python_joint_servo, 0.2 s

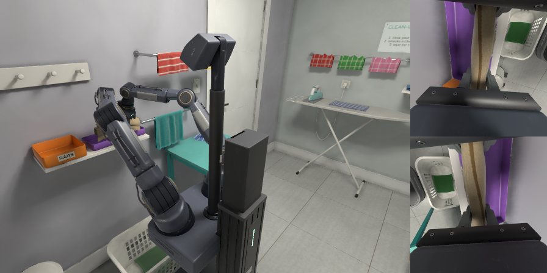R joints -25 49 8 46 -35 77 -58, 644 -19 327, 37 -1 -93, 93 -1 37, 28. L joints -14 42 13 54 -36 73 -65, 647 99 326, 37 -1 -93, -93 2 -37, 30. Torso joints 442. Base. Camera -503 616 796, 60 -70 -40, -76 -65 1
right.servo_j([-0.432, 0.859, 0.146, 0.807, -0.613, 1.343, -1.006])
right.gripper.move(0.028)
left.servo_j([-0.250, 0.738, 0.231, 0.941, -0.629, 1.281, -1.128])
left.gripper.move(0.030)
torso.move(0.442)
base.move(0.000, 0.000, 0.000)

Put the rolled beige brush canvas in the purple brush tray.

right.servo_j([-0.425, 0.891, 0.145, 0.755, -0.613, 1.343, -1.025])
right.gripper.move(0.024)
left.servo_j([-0.253, 0.771, 0.227, 0.894, -0.636, 1.282, -1.141])
left.gripper.move(0.026)
